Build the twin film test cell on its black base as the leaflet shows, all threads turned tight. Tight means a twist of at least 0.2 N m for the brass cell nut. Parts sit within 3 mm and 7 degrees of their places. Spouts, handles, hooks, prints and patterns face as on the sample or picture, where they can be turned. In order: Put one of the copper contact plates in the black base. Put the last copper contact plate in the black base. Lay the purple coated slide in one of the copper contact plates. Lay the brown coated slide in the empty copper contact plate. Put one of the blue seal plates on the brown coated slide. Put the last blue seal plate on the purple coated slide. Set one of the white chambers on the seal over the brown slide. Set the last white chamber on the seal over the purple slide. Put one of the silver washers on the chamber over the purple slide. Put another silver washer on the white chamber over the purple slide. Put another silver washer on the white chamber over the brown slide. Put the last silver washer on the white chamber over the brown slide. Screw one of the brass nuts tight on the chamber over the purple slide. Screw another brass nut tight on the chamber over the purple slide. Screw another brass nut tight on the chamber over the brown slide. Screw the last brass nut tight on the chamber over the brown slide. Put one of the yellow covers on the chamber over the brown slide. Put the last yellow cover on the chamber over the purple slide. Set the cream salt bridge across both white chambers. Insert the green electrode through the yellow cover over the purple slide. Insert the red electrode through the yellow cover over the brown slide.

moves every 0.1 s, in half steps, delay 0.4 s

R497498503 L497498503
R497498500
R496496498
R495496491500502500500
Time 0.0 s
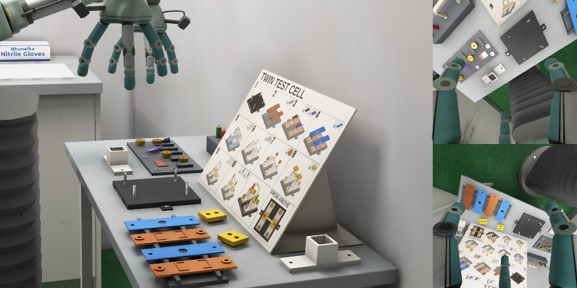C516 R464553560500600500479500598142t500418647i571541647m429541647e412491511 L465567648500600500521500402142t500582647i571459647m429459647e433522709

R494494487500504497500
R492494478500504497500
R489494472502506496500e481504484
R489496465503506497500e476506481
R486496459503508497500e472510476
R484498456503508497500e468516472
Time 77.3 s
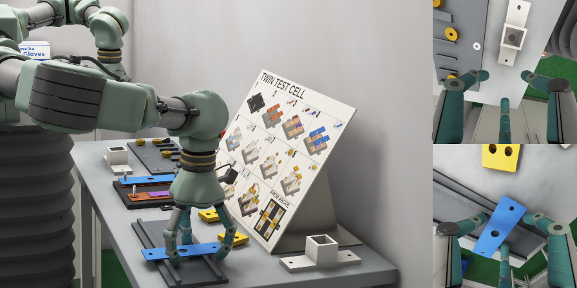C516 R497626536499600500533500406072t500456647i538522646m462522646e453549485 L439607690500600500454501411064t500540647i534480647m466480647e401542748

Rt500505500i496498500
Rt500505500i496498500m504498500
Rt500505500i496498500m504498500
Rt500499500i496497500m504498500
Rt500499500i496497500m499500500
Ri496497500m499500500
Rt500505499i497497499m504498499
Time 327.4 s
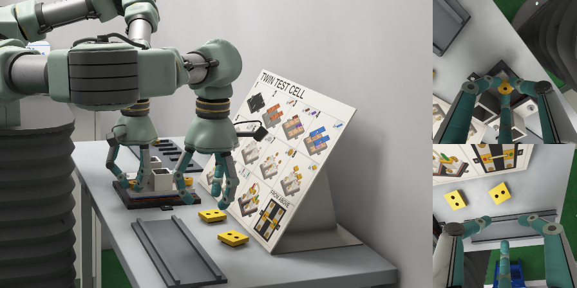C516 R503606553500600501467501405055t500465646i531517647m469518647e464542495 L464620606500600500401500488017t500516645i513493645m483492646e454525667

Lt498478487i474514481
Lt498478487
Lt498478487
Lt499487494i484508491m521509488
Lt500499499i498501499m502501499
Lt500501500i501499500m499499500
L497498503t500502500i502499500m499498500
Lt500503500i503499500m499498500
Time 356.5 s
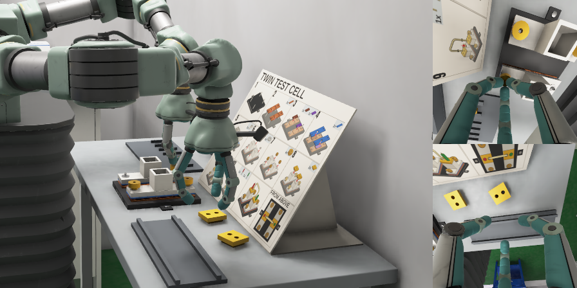C516 R503606553500600501467501405055t500465646i531517647m469518647e464541495 L484614638500600499466499406007t500511646i510494647m490494647e450529695

L497498503500360500500
L497498500500362500500
L497498500500362500500
L497498500502362499500
L496498501502362499500
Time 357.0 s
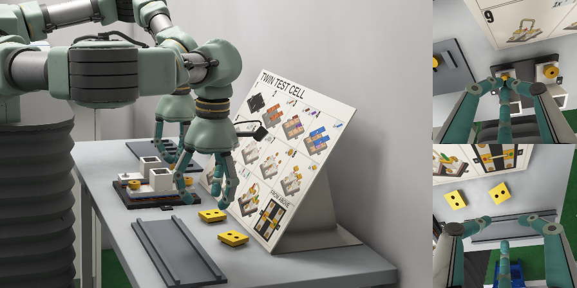C516 R503606553500600501467501405055t500465646i531517647m469518647e464541495 L484614638500600500569500428007t500511646i509495647m490494647e450532696

L496498501500362500500
L497498503500362500500
L498496501500362500500
L498498501500362500500
L497498500500362500500e503516500
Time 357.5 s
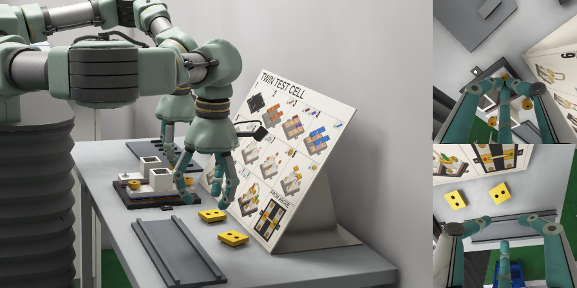C516 R503606553500600501467501405055t500465646i531517647m469518647e464541495 L484614638500600501595500530007t500511646i509495647m490494647e451535697

L497498500500362500500
L497498500500368500500
L497508503500410500500
L497516503502466499500
L497516503500538500500
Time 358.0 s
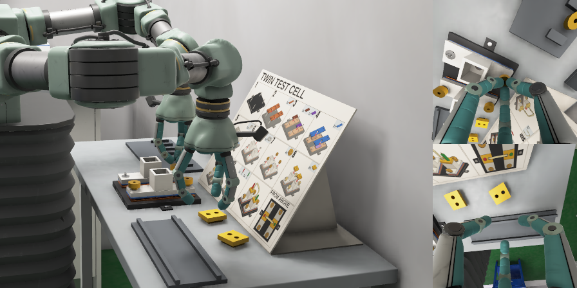C516 R503606553500600501467501405055t500465646i531517647m469518647e464541495 L484614638499600500504500600007t500511646i509495647m490494647e451540698

L496512501500594500500
L497510503500628500500
L494510502500640500500m500498501
L494510502501642502500i502499501m500497501
L494510502501642502500m500496501
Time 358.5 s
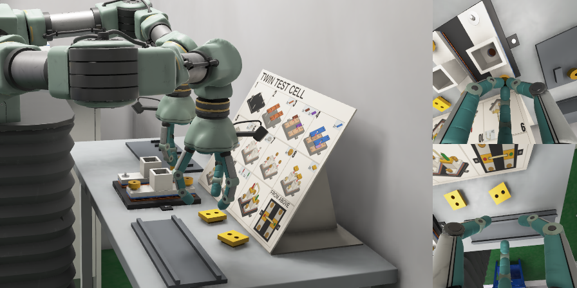C516 R503606553500600501467501405055t500465646i531517647m469518647e464541495 L484615638500600500463500593005t500512647i509495646m490496646e451542699

L494510502501642502500i503499502m501495502
L493510504501642502500
L494510505503640500500i504499502m501494502
L494510505502640499500i504499502
L494510505500640500500m501493502
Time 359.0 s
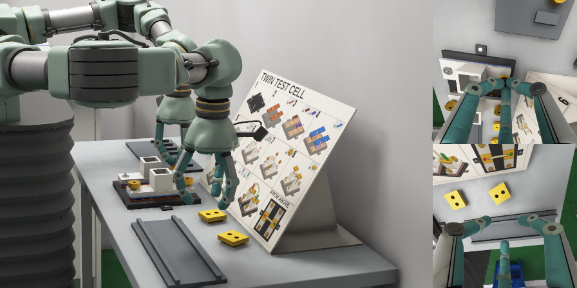C516 R503607553500600501467501405055t500465646i531517647m469518647e464541495 L484615638500600500563500578005t500511646i508495645m490497646e451538698

L495510507501642502500i505499502
L495510507501642502500m500493502
L497510505502642499500i505498503m500492502
L498510507502640499500
L498510507502642499500m500492503
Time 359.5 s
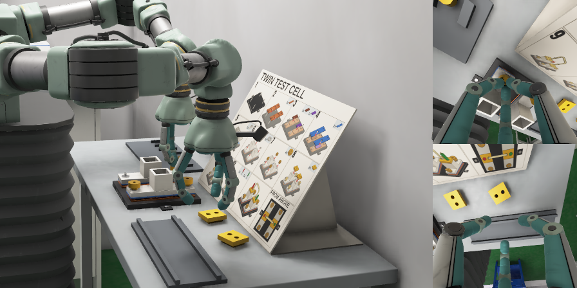C516 R503606553500600501467501405055t500465646i531517647m469518647e464541495 L484615637501600499598499478005t500511646i508495646m490497646e451534696

L498510507500642500500i505497503
L500512506500642500500i506497503m500491503
L500512506500640500500
L501512504502640499500i506496503
L500512503500640500500m499490503
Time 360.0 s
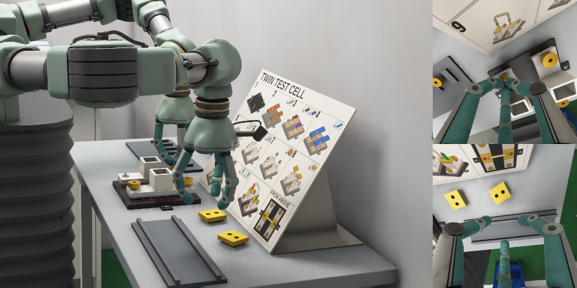C516 R503606553500600501467501405055t500465646i531517647m469518647e464541495 L484615637501600500524500403005t500511646i508496646m491496646e451531695

L500512503500642500500
L500512503500642500500
L500512503500634500500i506496503m498490503
L500512500500592500500
L500512500500546500500i505495503m497489503
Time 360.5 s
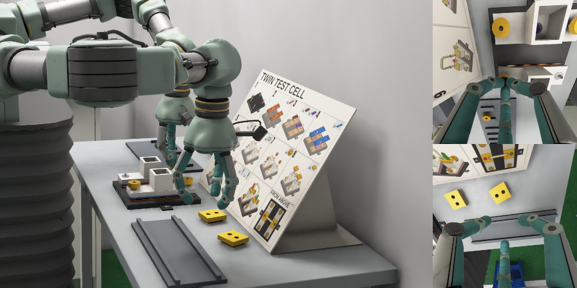C516 R503606553500600501468501405055t500465646i531517647m469518647e464541495 L483615638500600500424500435005t500511646i509495646m491496646e450529694

hold
hold
Li506495504m496490503
L498510501m495491503
L498500501
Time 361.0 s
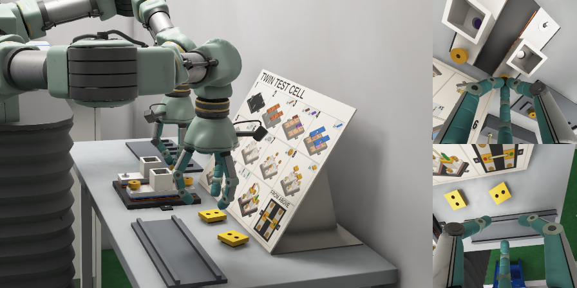C516 R503606553500600501467501405055t500465646i531517647m469518647e464541495 L483615638500600500401500514005t500511646i509495646m492496646e450527693

L498492501500494500500i506494504m494493504
L498490501500452500500m495494503
L497492500500406500500m499503500
L496494501500374500500i499501499m502508498
L496496501500364500500i496504497
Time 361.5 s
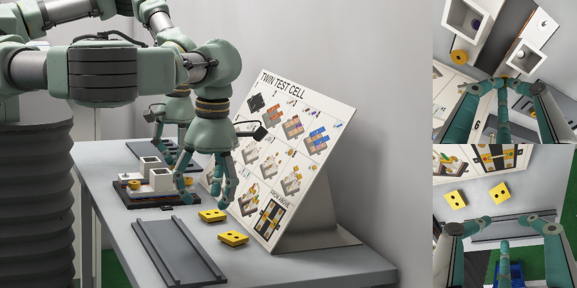C516 R503606553500600501467501405055t500465646i531517647m469518647e464541495 L484615638500600500401500515009t500511646i510494647m492489647e450527693

L497498503500362500500m502506498
L497498503500362500500i497503498
L497498503499362498500
L497498500500362497500
L497498500500362500500
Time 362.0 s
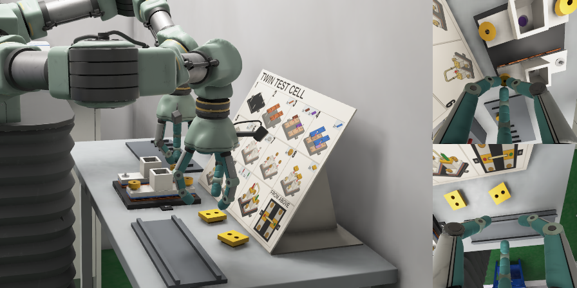C516 R503606553500600501467501405055t500465646i531517647m469518647e464541495 L484614638500600500422500438010t500512647i512492648m489493648e450527693

L496498501500362500500
L497498503500360500500
L497498503500360500500e502504499
L497498500500362500500
L497496500500362500500
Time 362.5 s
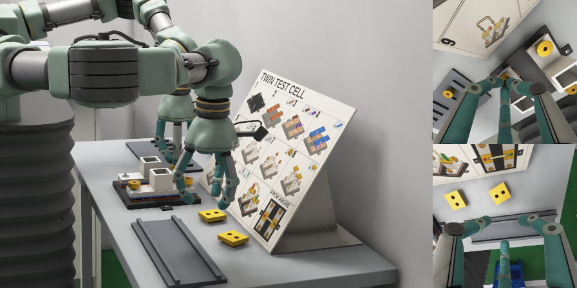C516 R503606553500600501467501405055t500465646i531517647m469518647e464541495 L484614638500600500521500402007t500512647i510494647m490494647e450529695

L497498500500362500500
L497498503500362500500
L497498503500362500500
L496498501500362500500
L496498501500360500500
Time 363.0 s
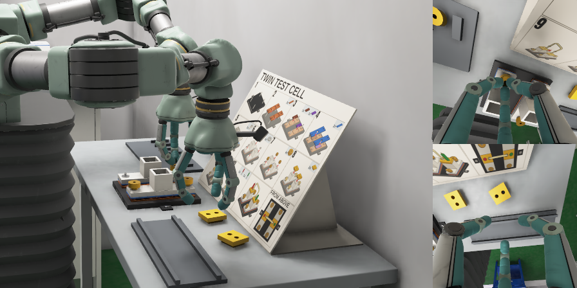C516 R503606553500600501467501405055t500465646i531517647m469518647e464541495 L484614638500600500599500487007t500512647i510494647m490495647e450531695

L497498500500360500500
L497496500500362500500
L498498501500362500500
L497498503500362500500
L498500501500370500500
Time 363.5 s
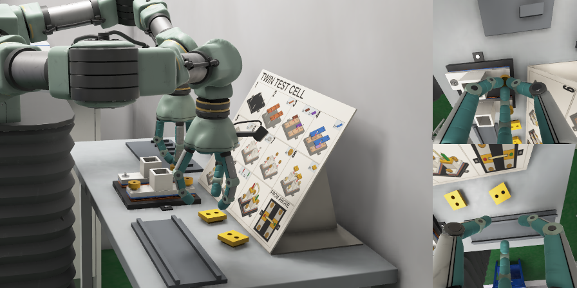C516 R503606553500600501467501405055t500465646i531517647m469518647e464541495 L484614638500600500565500576007t500512647i510494647m490495647e451534697

L497508500500412500500
L497516500500466500500
L496514501500538500500
L495510504500594500500
L495510504501628502500t500499500m500498501
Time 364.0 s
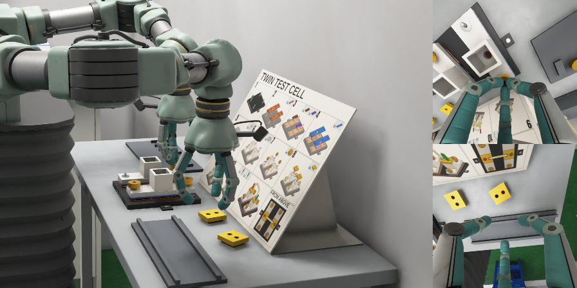C516 R503606553500600501467501405055t500465646i531517647m469518647e464541495 L484615638500600500464500593007t500512647i510494647m490495647e451538698

L497510503501640502500
L497510503501642502500i502500502
L495510504500642500500i503500502m499496502
L495510504500640500500
L495510504500640500500i504500502m499495502
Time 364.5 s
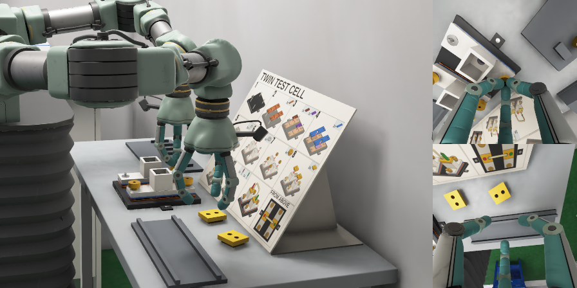C516 R503606553500600501467501405055t500465646i531517647m469518647e464541495 L484616638500600500523500597004t500511647i508494645m491497645e451537697

L495510504500642500500i505500503
L495510504500642500500m498495503
L495510504502642499500i506500503
L495510504502640499500m498494503
L495510504501640502500i507500503
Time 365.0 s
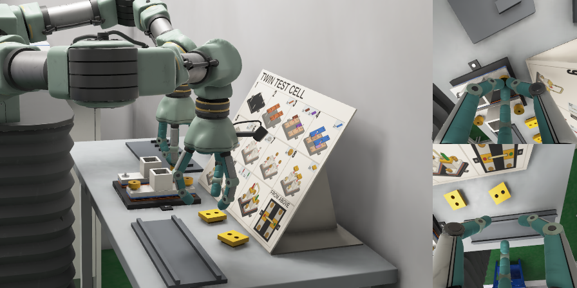C516 R503606553500600501467501405055t500465646i531517647m469518647e464541495 L484616638500600500594500533004t500511647i507494645m491496645e451534696

L497510505501642502500m497493503
L497510505500642500500i508500503
L497510505500642500500
L497510505500640500500i509500504m496492504
L498510504500640500500i509499504
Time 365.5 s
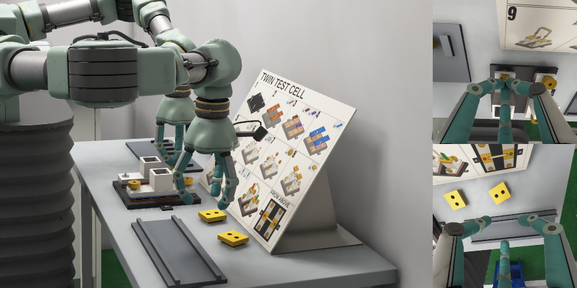C516 R503606553500600501467501405055t500465646i531517647m469518647e464541495 L484616637500600500572500430003t500511647i507495646m492496646e451531695

L498510504500642500500i509499504m495491504
L498510504500642500500
L498512504500642500500i509498504
L498512504500640500500m494491504
L498512504500642500500i509497504m494490504
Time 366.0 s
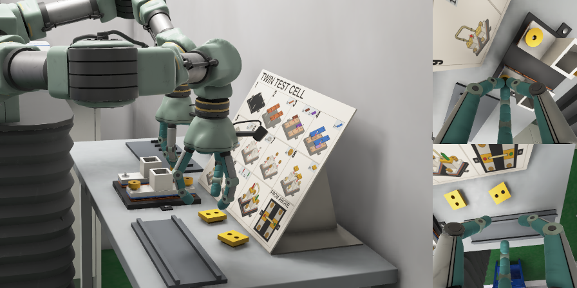C516 R503606553500600501467501405055t500465646i531517647m469518647e464541495 L484616638500600499469500405004t500511647i508496646m492496646e450529694

L497512503500634500500
L497512503500592500500i510497504m493490504
hold
L498512501501514502500m492490504
Li509496504m492491504
